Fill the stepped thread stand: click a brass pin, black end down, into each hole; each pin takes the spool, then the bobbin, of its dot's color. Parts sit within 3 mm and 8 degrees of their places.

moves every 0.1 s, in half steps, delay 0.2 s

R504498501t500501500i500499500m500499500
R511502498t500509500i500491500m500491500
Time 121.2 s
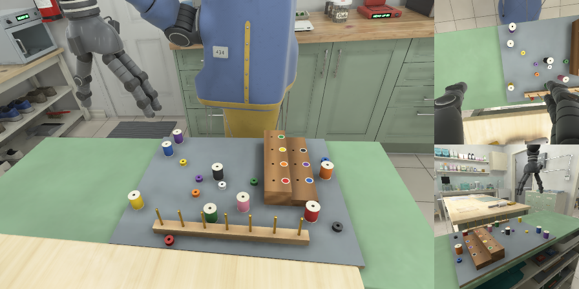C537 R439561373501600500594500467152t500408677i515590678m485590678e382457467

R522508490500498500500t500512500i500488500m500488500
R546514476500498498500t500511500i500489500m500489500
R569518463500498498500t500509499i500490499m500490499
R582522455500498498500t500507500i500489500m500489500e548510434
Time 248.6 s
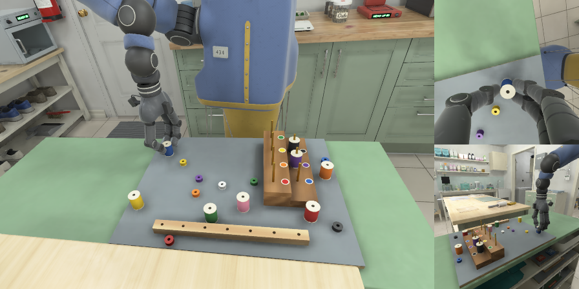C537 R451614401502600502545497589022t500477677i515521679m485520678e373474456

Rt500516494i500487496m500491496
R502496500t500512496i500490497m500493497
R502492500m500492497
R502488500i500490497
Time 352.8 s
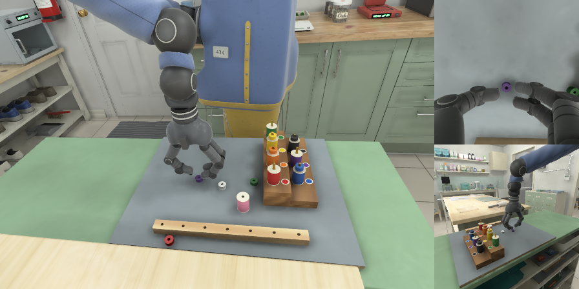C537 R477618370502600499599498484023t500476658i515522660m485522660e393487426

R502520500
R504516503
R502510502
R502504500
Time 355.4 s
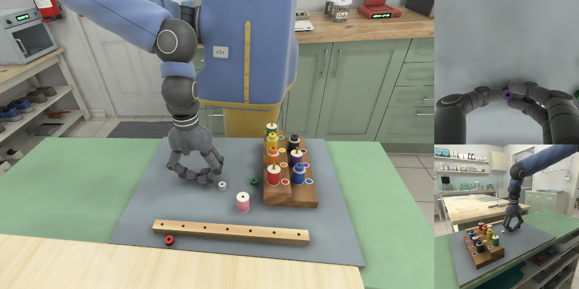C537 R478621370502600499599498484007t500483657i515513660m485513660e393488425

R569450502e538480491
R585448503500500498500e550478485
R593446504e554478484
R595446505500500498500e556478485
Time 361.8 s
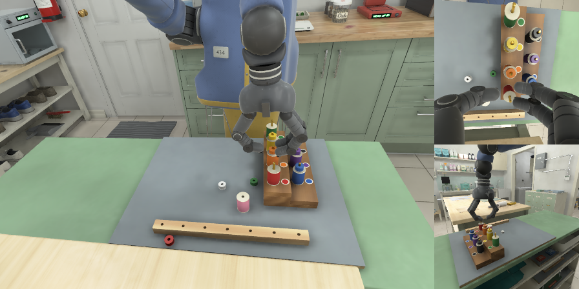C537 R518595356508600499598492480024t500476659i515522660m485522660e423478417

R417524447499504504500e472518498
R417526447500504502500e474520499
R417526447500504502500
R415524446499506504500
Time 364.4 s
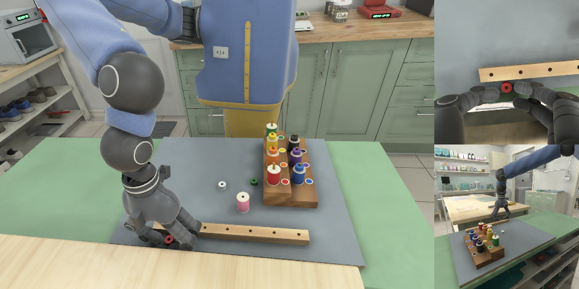C537 R462623322502600499596497471024t500476659i515522660m485522660e408496412

R502504500
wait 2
Rt500504500i500495500m500495500
hold
Ri500495500m500495500
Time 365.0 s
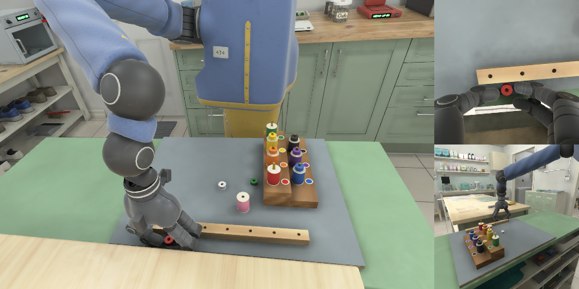C537 R462624322502600499596498471024t500476658i515522660m485522660e408497412

Rt500503500i500495500m500495500
Rt500503500i500495500m500495500
Rt500499500i500499500m500495500
Rt500498500i500501500m500495500
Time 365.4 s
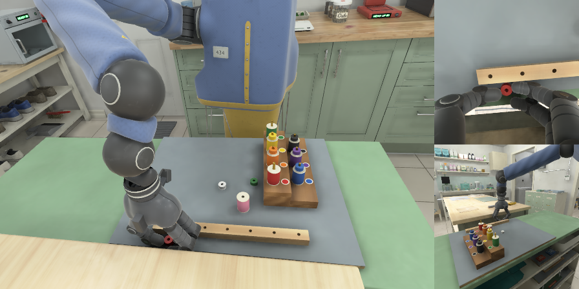C537 R462624322502600499596498471014t500480658i515517660m485516660e408497412

Rm500495500
Rm500495500
Rt500501501i500499500m500500499
Rt500504499i500497499m500499499
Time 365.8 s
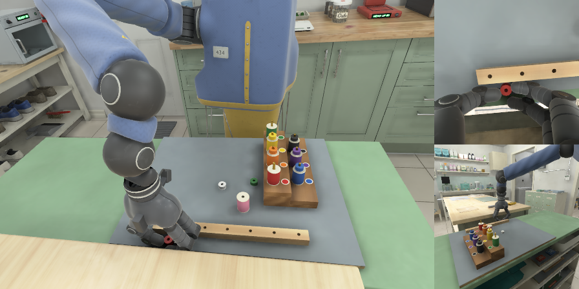C537 R462624322502600499596497471012t500479658i515517660m485511660e408497412

Rt500507498i500494498m500497498
Rt500508497i500493497m500495498
hold
Rt500507497i500492497m500497499
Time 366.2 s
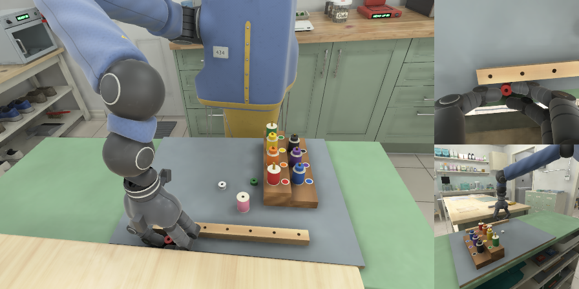C537 R462624322502600499596497471009t500481658i515517660m485508659e408497412

Rt500507497i500491497m500498499
R502494500
R502488502
R504486503
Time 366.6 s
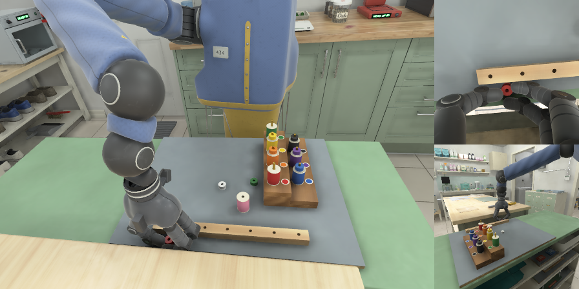C537 R462624322502600499596497471005t500483658i515516660m485504657e408497412

R504490501
hold
hold
hold
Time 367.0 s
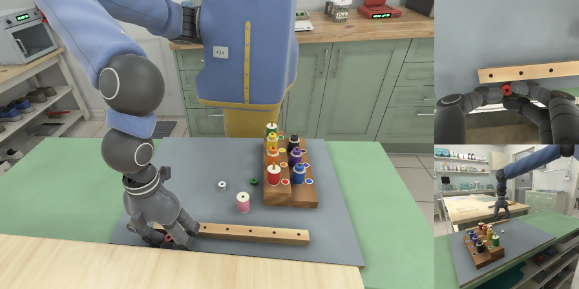C537 R462622322502600499596497471005t500483659i515516661m485504657e408496412

R502494502
R502488502
R502480500e506492501
R504474501e507486504
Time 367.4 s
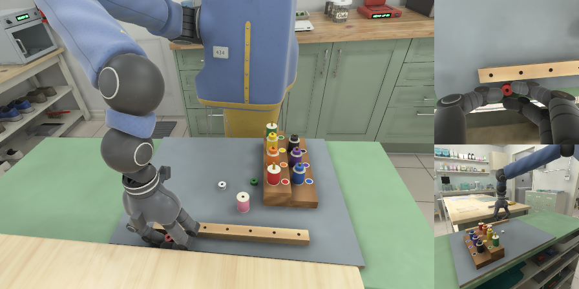C537 R462621322502600499596497471005t500483659i515516661m485504657e408496412

R515466507500498500500
R528462514
R552462525500496500500
R575460535500494500500
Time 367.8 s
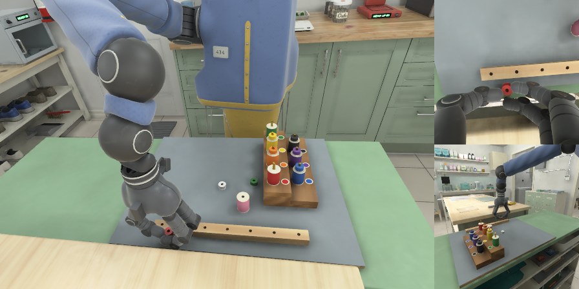C537 R465615323503600499596497471005t500483659i515516661m485504657e409491414

R586456540e537474499
R587456542502496500500e543472500
R589458542502494500500
R590458540500494500500
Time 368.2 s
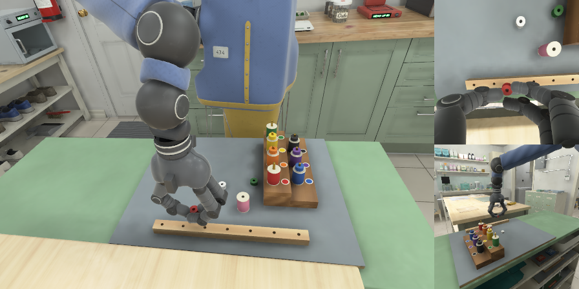C537 R483606331502600499597497475005t500483659i515516661m485504657e416484415

R588458540500496500500
R587458542502496500500
R589460542502494500500e549476500
R590462540e549478500
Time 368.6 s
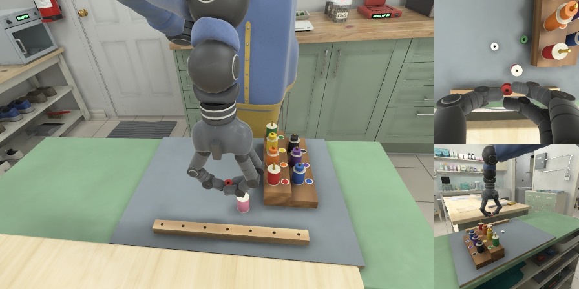C537 R502597340502600499598498478005t500483659i515516661m485504657e425479415

R582464537500496500500e545484499
R573466533502494498500e541486500
R552474525502494498500
R534482515
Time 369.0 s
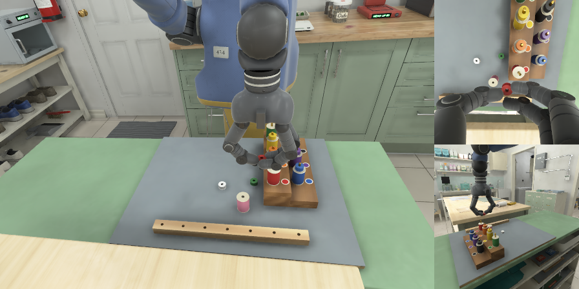C537 R520589348502600499598498482005t500483659i515516661m485504657e435474416

R517498507
R505510503
R502512502
hold
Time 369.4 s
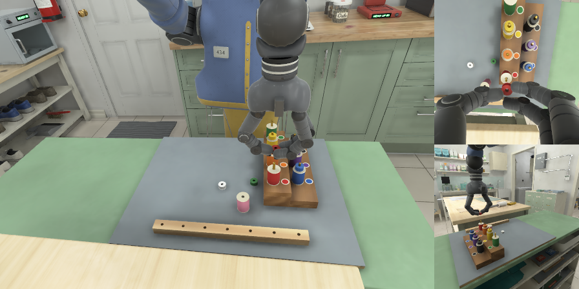C537 R524589349502600500599498484005t500483659i515516661m485504657e438473416

hold
hold
R502500500
R502500500
hold
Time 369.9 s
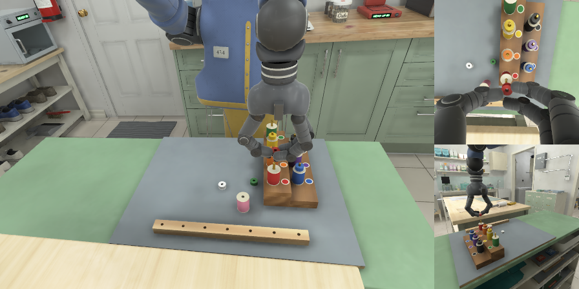C537 R524590349502600500599498484005t500483659i515516661m485504657e437474415

hold
R501510504
R501522504
R501526504498500500500
R502524502
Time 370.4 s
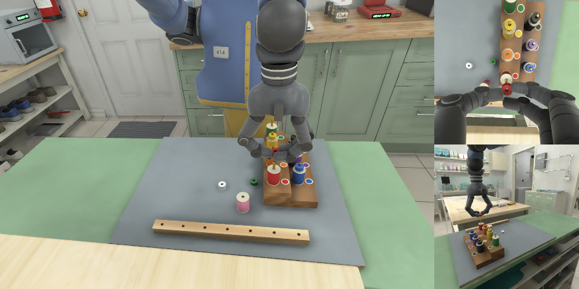C537 R524591350502600500599498484005t500483659i515516661m485504657e437476414

R502518502
R502512502
hold
R502500500
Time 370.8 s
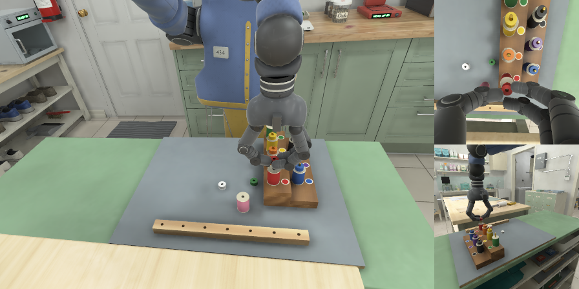C537 R524597350503600499599497484005t500483659i515516661m485504657e436478413

hold
hold
R502508500
R504518501
R504518501
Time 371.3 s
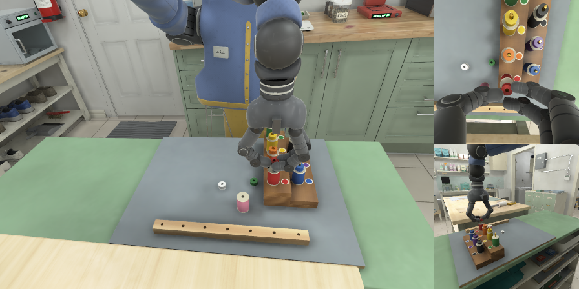C537 R524597350503600499599497484005t500483659i515516661m485504657e436479412

R502512502
Re507500497
R502500502
hold
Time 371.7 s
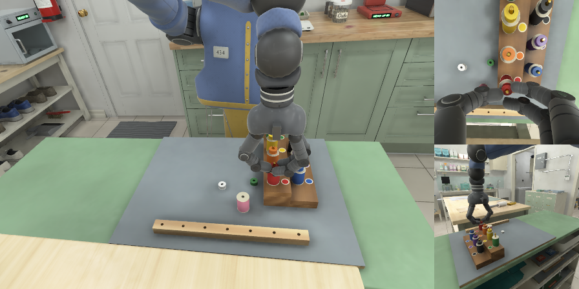C537 R524601350503600499599497484005t500483659i515516661m485504657e436480411

hold
Rt500504498i500495498
Rt500499500i500499500
Rt500498500i500501500m500502500
Rt500497500i500503500m500503500
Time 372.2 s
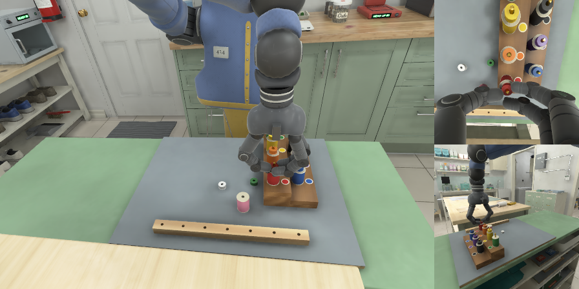C537 R524601350503600499599497484005t500483659i515517661m485504657e436480411

Rt500496500i500504500m500505500
Rt500492501i500508500m500513501
Rt500492501i500508500m500514502
Ri500507500m500512503
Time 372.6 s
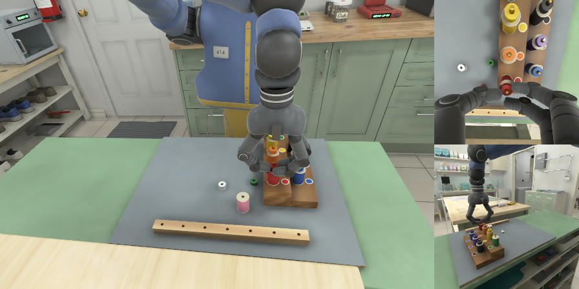C537 R524601350503600499599497484011t500479658i515519660m485507657e436480411

Rt500501500i500502500m500507502
Ri500498499
R502492500i500496500
R502484500
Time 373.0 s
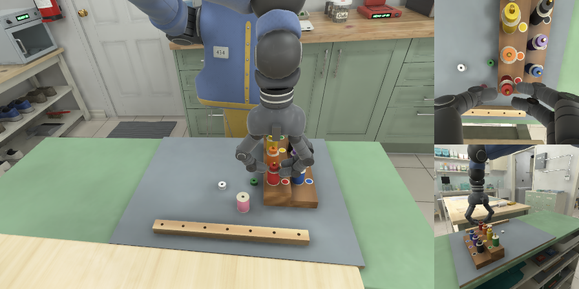C537 R524601350503600499599497484027t500474659i515526660m485521660e436480411

R502472502
R502460502t500501500
R500460502500494502500e507476514
R497474505500486502500e505478513
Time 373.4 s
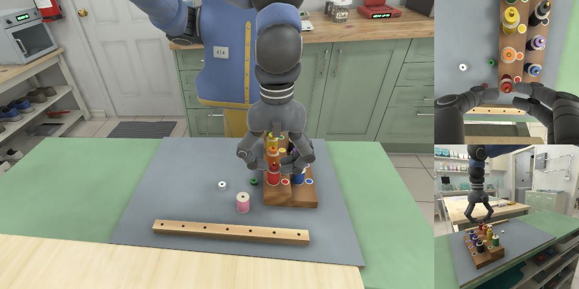C537 R524597350503600499599497484024t500476659i515522660m485521660e436478413

R494486511500476500500e498486512
R489496514502468500500e492490511
R484498517502464500500e490488510
R484498519500462500500e487486512
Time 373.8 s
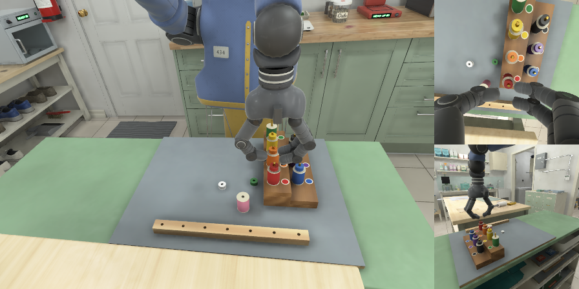C537 R523592351502600499600498498023t500476659i515522660m485521660e435473417

R484498521500462500500e485486513
R484498521500464500500e487488514
R482498519500464500500
R482498519500462500500
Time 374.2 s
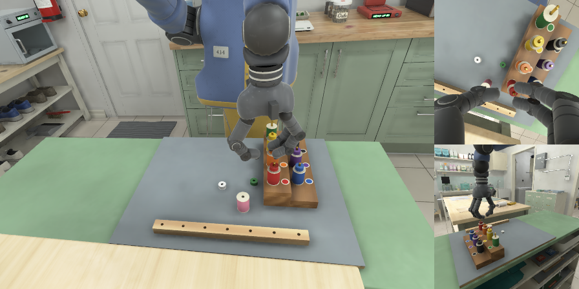C537 R519592356502600500596498526023t500476659i515522660m485521660e432469420

R484498517500462500500
R484498517502464502500
R487498516502464502500
R489500512500464500500e499486514
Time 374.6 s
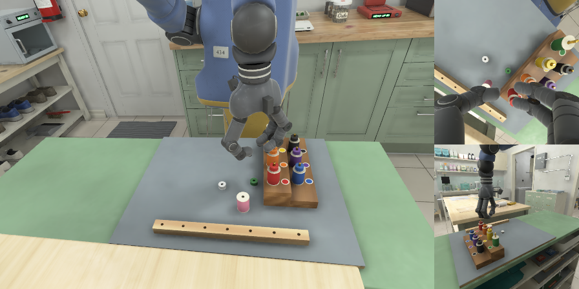C537 R514592360502600501585498553023t500476659i515522660m485521660e430466424

R490502510500464500500
R492506509500462500500
R496512507500462500500
R499518506500464500500
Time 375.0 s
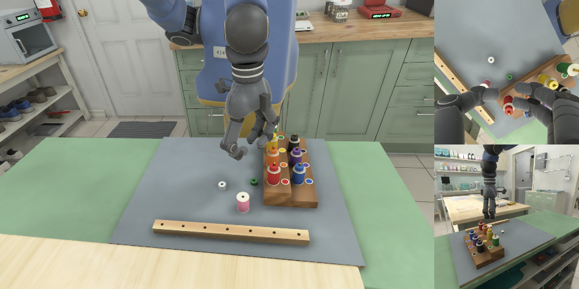C537 R511593362502600501567498574023t500476659i515522660m485521660e430463426

R501524506500464500500
R501532504500464500500e516504491
R505540503500462500500
R507544504500462500500
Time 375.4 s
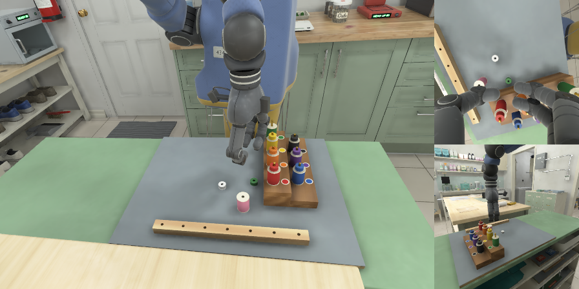C537 R511598363501600502543498590023t500476659i515522660m485521660e432463426

R510546502500466500500
R510546500500470500500
R510542500500476500500
R510534500498484500500
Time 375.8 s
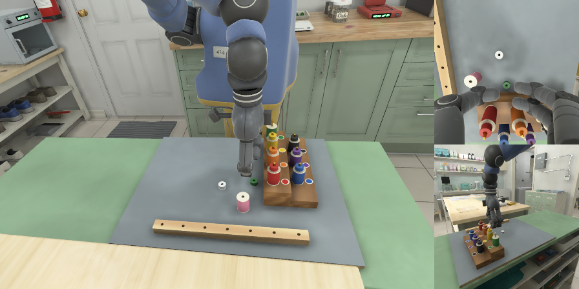C537 R512608363501600503516497599023t500476659i515522660m485521660e436467421

R508526500498492500500
R506518501
R506512501
Re509502496
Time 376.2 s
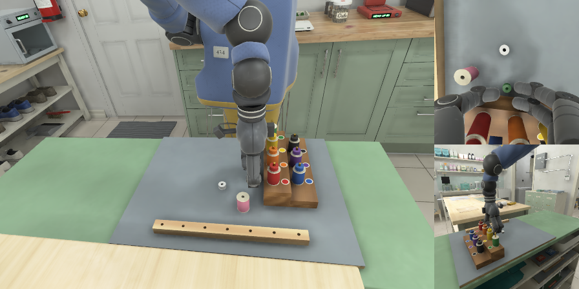C537 R513616363501600502506498600023t500476659i515522660m485521660e438470418

R504500501
hold
R502500502
hold
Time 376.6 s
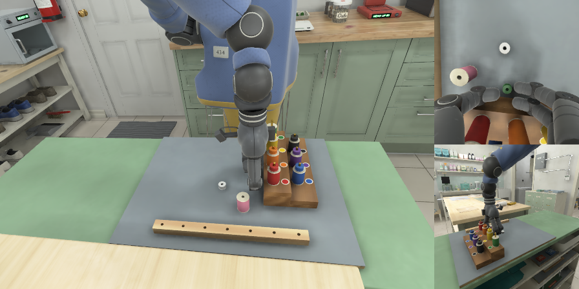C537 R514617363501600502506498600023t500476659i515522660m485521660e439470418

hold
hold
R504510501500498502500
R506522501
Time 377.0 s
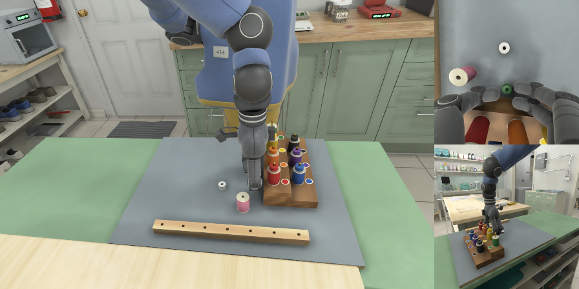C537 R514617363501600502506498600023t500476659i515522660m485521660e439470418

R506524501
R502520500
R502514502
R502510502
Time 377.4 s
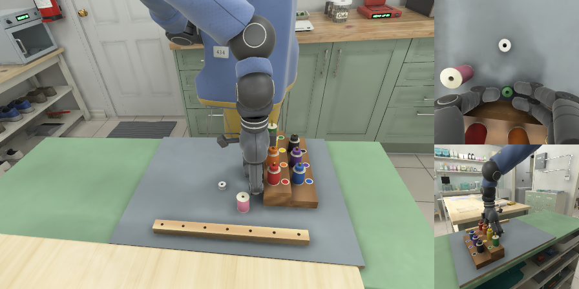C537 R514623363500600502505498600023t500476659i515522660m485521660e440473415

hold
hold
Rt500504500i500496500m500496500
Ri500495500
Rt500504500i500495500m500495500
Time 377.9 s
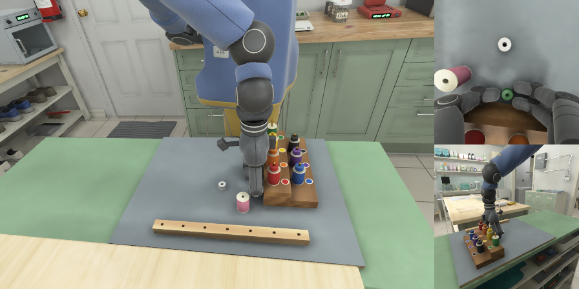C537 R514624363500600502505498600022t500477659i515521660m485521660e440474415

Rt500503500i500495500m500495500
Rt500503500i500495500m500495500
Rt500503500i500495500m500495500
Rt500500501i500495500m500495500
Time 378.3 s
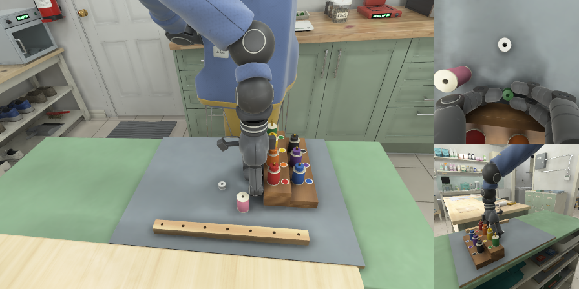C537 R514624363500600502505498600011t500482658i515515660m485515660e440474415

Rt500500499i500499499m500500499
Rt500503498i500498498m500498498
Rt500506496i500496497m500497497
Rm500496498
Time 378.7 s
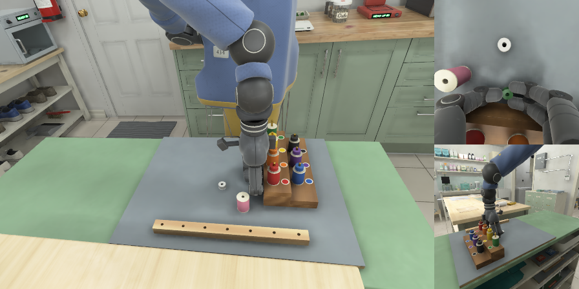C537 R514624363500600502505498600009t500482658i515513660m485514660e440474415

R502492500t500506497i500494497m500495498
R502484500t500506498
R504472503
R504458503
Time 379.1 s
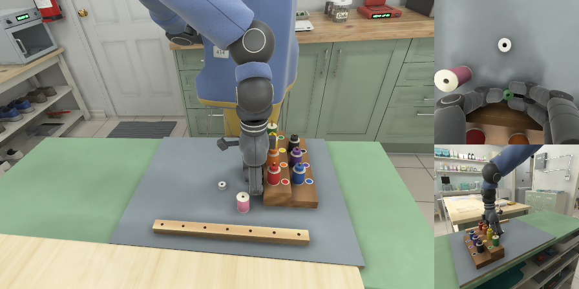C537 R514623363500600502505498600007t500483657i515513660m485513659e440473415

R502446500m500494497e502472523
R502436502
R506424509502494500500
R511412515502486500500
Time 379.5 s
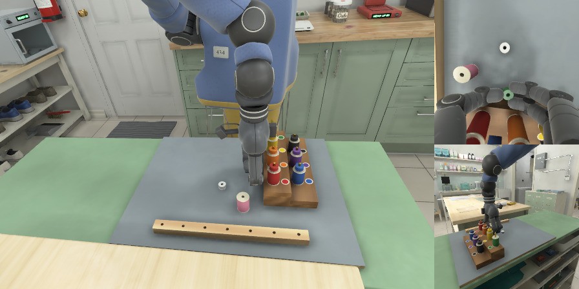C537 R514612363500600502505498600007t500484657i515513660m485513660e439466421

R517424528502480500500e513454539
R523444539504478501500
R525462546504476501500
R527472548504474501500
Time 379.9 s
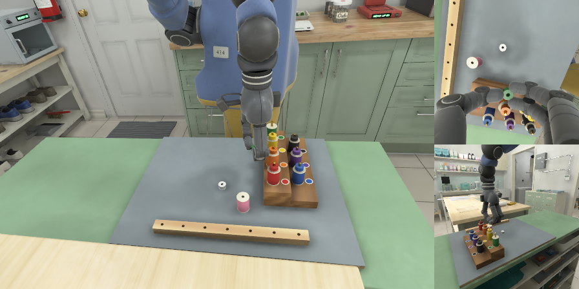C537 R518596369500600503492497600007t500484657i515513660m485513660e440456430

R527476548504476501500
R527480548504476501500e520478520
R527484548504476501500
R529484549504476501500
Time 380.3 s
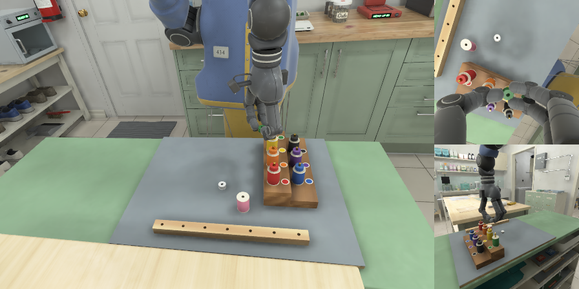C537 R523590379498600505473495596007t500484657i515513660m485513660e444451435

R527488548504474501500
R527488546504474501500
R525490546504476501500
R522492541504476501500
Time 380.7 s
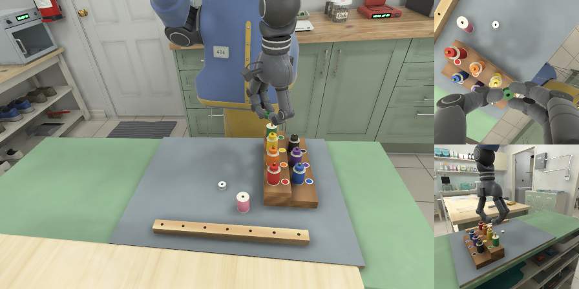C537 R529588390497600507455492589007t500484657i515513660m485513660e448447439

R517496528502480502500
R513500517502484502500e519492508
R508508510502492500500e511500498
R503514505
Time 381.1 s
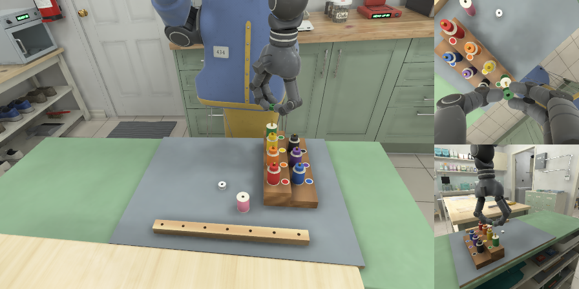C537 R532587396494600507441491580007t500484657i515513660m485513660e452444442

R502512500
R502506500
hold
hold
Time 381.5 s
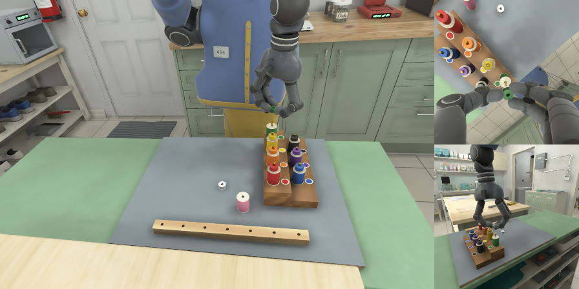C537 R533590397494600508441490580007t500484657i515513660m485513660e453445440

hold
hold
Rt500505499
hold
hold
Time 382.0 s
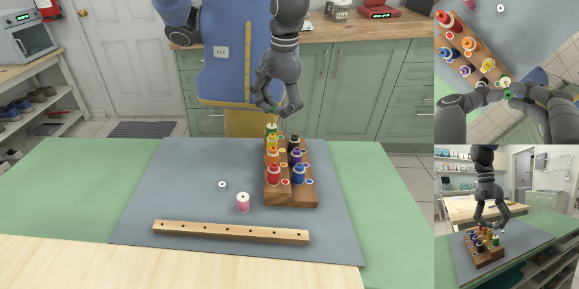C537 R533590397494600508441490580007t500484657i515513660m485513660e453445440

R500510500
R496524497
R498528498
R500524500
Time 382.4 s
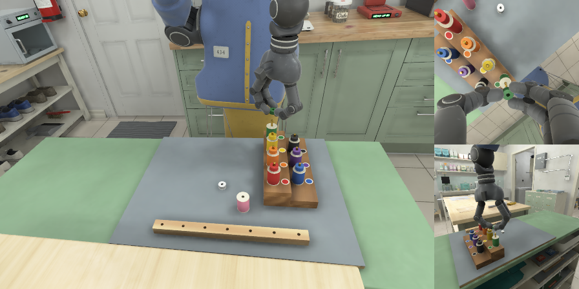C537 R532592396494600508441490580007t500484658i515513660m485513660e453447438

R502518502
R504512503
hold
R502500500
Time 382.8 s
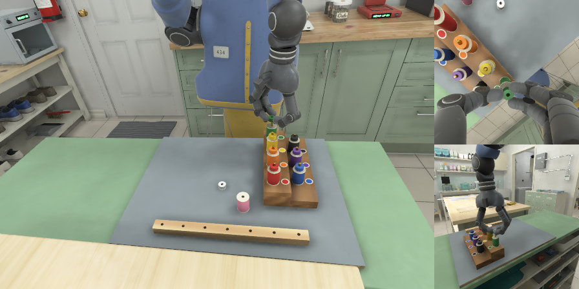C537 R532597396494600508441490580007t500484658i515513660m485513660e453449436

hold
hold
R502510502
R504520503
R504518501
